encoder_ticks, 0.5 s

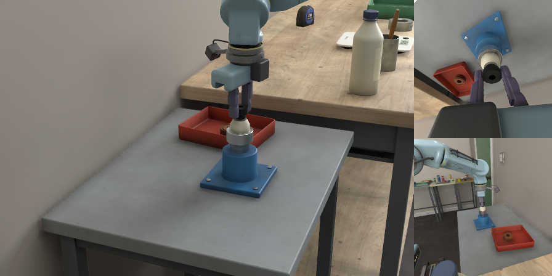R joints 2 39 37 78 -49 84 -152, 605 186 151, 0 -1 -100, 27 96 -1, 29. Torso joints 457. Camera 262 1191 555, 35 -84 -41, -92 -38 -1
2072,2489,2467,2934,1495,3009,315,29,457

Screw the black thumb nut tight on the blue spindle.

2022,2467,2389,2948,1559,2982,803,23,459
